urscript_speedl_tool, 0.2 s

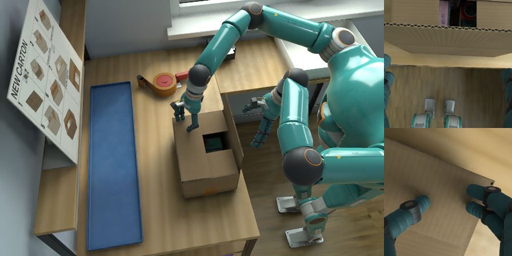R -46 991 737, -24 97 -10, -54 -5 84, 42, tips 0 -30 145, 12 30 147, -12 29 146. L 184 913 662, -46 89 -6, -15 -1 99, 126, tips 0 75 146, 12 -74 147, -12 -74 147. Base. Camera 1144, -2 81 58, 100 2 0

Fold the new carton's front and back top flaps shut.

speedl(in_tool([0.000, 0.000, 0.000, 0.00, 0.00, 0.00]), a=5) # right
rq_move(165) # right
set_thumb([0.000, 0.000, 0.000]) # right
set_index([0.000, 0.000, 0.000]) # right
set_middle([0.000, 0.000, 0.000]) # right
speedl(in_tool([-0.011, -0.001, 0.013, 0.01, 0.06, 0.00]), a=5) # left
rq_move(0) # left
set_thumb([0.000, 0.000, 0.000]) # left
set_index([0.000, 0.000, 0.000]) # left
set_middle([0.000, 0.000, 0.000]) # left
set_base([0.000, 0.000, 0.00])
